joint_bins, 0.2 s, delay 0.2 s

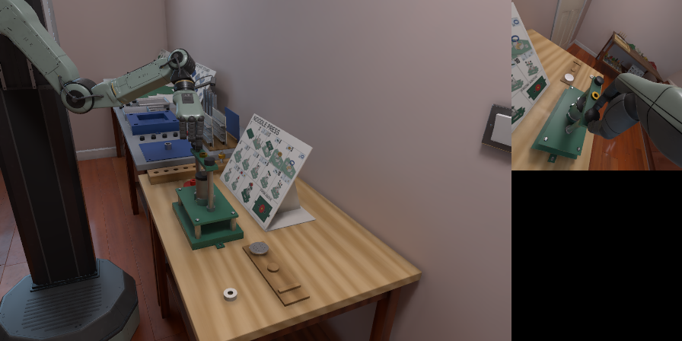R joints -71 26 88 -37 -103 66, 380 516 1012, 0 0 -100, 99 -12 0, 12, tips 17 33 149, 23 75 151, 8 53 85, -14 50 75. Torso joints 765. Base. Camera 1431 277 1397, -84 36 -40, 38 93 3

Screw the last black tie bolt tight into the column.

128 128 128 128 128 128 46 128 125 127 129 131 128 128 128 128 128 128 128 128 128 128 128
